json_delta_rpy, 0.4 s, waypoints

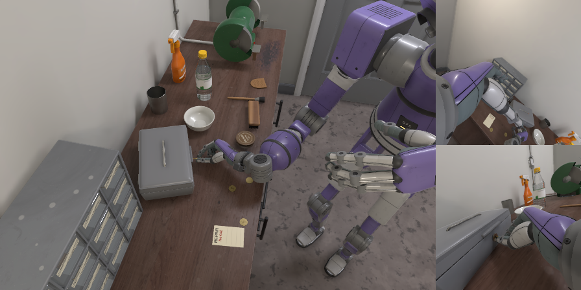R 493 -400 28, 63 -52 -58, -43 -85 30, 0, tips 32 40 124, 19 55 125, 6 44 74, -10 40 66. L 489 29 499, -5 -90 -44, -100 4 2, 96, tips 15 12 123, 21 -106 124, 4 -106 125, -13 -107 122. Camera 850 127 858, -40 -50 -77, -78 63 0

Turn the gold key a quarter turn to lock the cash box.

{"right": {"position": {"x": 1.8, "y": 0.8, "z": -1.7}, "rotation": {"roll": 9.3, "pitch": -9.0, "yaw": -5.4}, "thumb": {"thumb_x": 2.6, "thumb_y": 21.1, "thumb_z": -9.2}, "index": {"index_x": 0.3, "index_y": -16.2, "index_z": -7.3}, "middle": {"middle_x": 0.0, "middle_y": 0.0, "middle_z": 0.1}, "ring": {"ring_x": 0.0, "ring_y": 0.0, "ring_z": 0.1}}, "left": {"position": {"x": 0.2, "y": -0.5, "z": -0.1}, "rotation": {"roll": -0.1, "pitch": 0.0, "yaw": 0.1}}}
